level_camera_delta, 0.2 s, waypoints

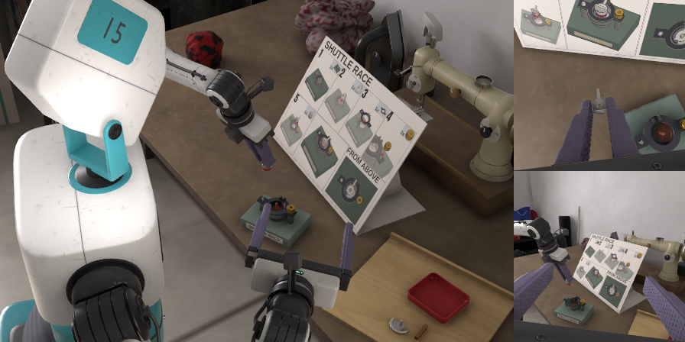R 84 859 912, 18 9 98, 97 14 -19, 128. L 19 1071 1355, 32 91 28, 66 0 -75, 20. Camera 1189, 0 63 77, 100 0 0

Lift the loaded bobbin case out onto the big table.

R500500500 L498562534501509500480
